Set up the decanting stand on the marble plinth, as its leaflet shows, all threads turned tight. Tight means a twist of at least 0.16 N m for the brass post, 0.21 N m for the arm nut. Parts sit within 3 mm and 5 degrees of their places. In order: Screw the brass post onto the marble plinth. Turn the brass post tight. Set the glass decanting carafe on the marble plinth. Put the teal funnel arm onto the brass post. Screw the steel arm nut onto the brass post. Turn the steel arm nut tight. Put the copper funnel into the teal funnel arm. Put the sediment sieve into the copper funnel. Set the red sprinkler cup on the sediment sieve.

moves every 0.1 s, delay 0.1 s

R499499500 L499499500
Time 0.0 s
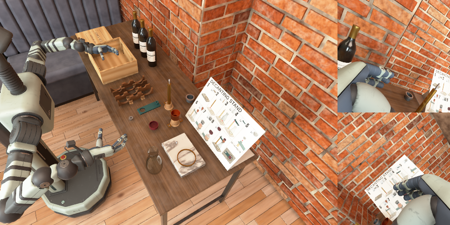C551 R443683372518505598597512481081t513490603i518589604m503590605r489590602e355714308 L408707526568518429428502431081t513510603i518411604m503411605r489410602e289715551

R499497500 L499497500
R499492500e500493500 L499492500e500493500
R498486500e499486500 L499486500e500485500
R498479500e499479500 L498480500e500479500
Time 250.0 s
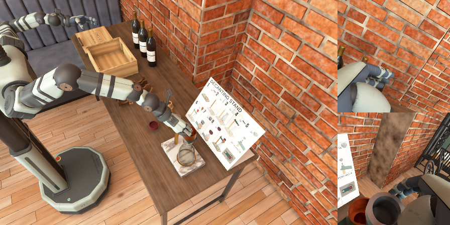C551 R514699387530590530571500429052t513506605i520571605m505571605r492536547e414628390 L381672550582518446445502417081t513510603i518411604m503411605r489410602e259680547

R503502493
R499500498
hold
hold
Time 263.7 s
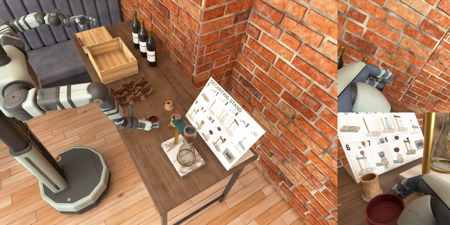C551 R473760443540560569586500450051t513506605i520569606m505569605r492535547e424663408 L381673550582518446445501417081t513510603i518411604m503411605r489410602e259680547

R507449485500503500500
R508445484500503500500
R508444483500504500500
R508443483500504500500
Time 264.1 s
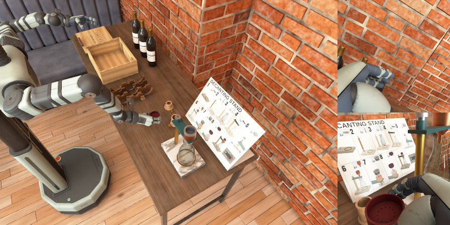C551 R476741438543560567584500446051t513506605i520569606m505569605r492536547e422646400 L381672550582518446445502417081t513510603i518411604m503411605r489410602e259680547

R508444483500504500500
R508443483500504499500
R508443483500504499500
R509444482500504500500
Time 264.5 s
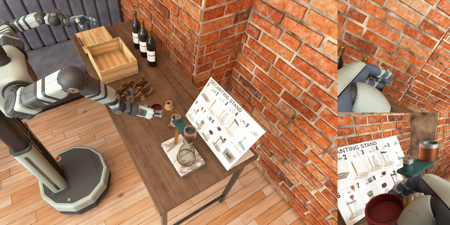C551 R480717432547560565581500442051t513506605i520569606m505569605r492536547e414628390 L381672550582518446445502417081t513510603i518411604m503411605r489410602e259680547

R512447476500504500500
R516454469500504500500
R521467461500504500500
R526481454500504500500
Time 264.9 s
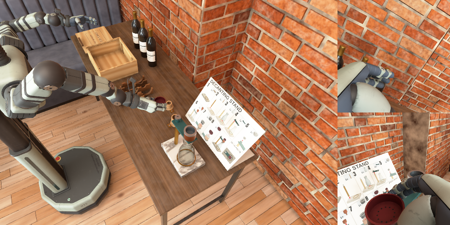C551 R486696423550560562578499438051t513506605i520569606m505569605r492536547e403617380 L381672550582518446445502417081t513510603i518411604m503411605r489410602e259680547

R529494450500504499500
R530503449500504499500
R529509450500504500500
R527513452499503500500
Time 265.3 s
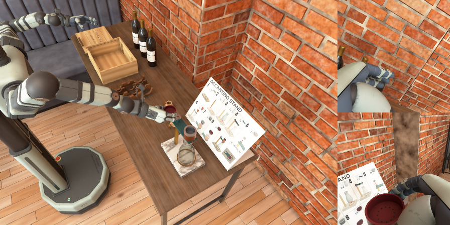C551 R499692404554560559575499433051t513506605i520569606m505569605r492536547e403620370 L381672550582518446445502417081t513510603i518411604m503411605r489410602e259680547

R524516457499503499500
R521517462500503499500
R515513472
R509507483500501500500
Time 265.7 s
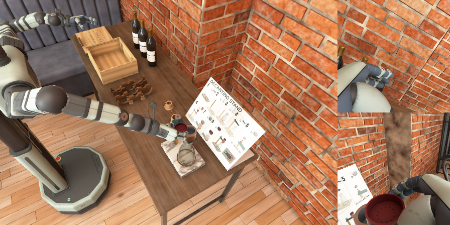C551 R511700384557560556571498430051t513506605i520569606m505569605r492536547e409631364 L381672550582518446445502417081t513510603i518411604m503411605r489410602e259680547

R504502492
R500500498
hold
hold
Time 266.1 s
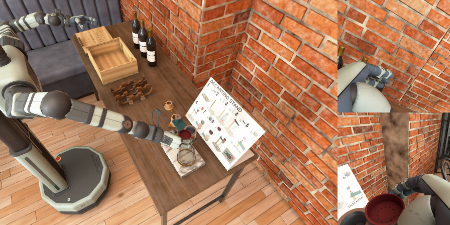C551 R513701381557560556571498430051t513506605i520569606m505569605r492536547e410633364 L381672550582518446445502417081t513510603i518411604m503411605r489410602e259680547

hold
hold
R498499500
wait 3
R501499505
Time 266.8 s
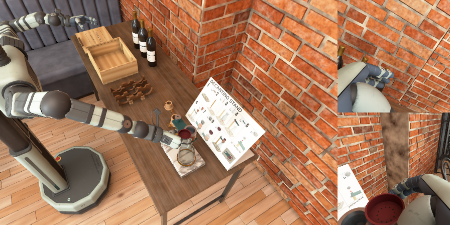C551 R513701381557560556571498429051t513506605i520569606m505569605r492536547e410633364 L381672550582518446445502417081t513510603i518411604m503411605r489410602e259680547

R505499511
R511498519
R514499524
R513499524
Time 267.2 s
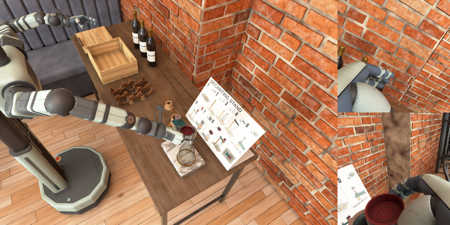C551 R516701387557560556571498430051t513506605i520569606m505569605r492536547e412633368 L381672550582518446445502417081t513510603i518411604m503411605r489410602e259680547

R509500517
R504502509
R500505503
R499503501
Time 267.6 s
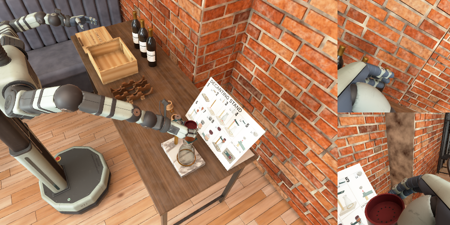C551 R520702393557561556571498429051t513506605i520569606m505569605r492536547e415636374 L381673550582518446445501417081t513510603i518411604m503411605r489410602e259680547

hold
hold
R499499499
hold
R499501498
